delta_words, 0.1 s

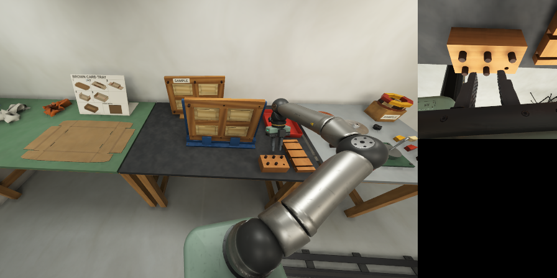R 364 586 478, 6 87 -48, 99 1 13, 29. Base. Head -9 47. Camera 705, 0 73 68, 100 0 0

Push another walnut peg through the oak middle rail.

R right 1 away 1 tipnear 1 B500500500
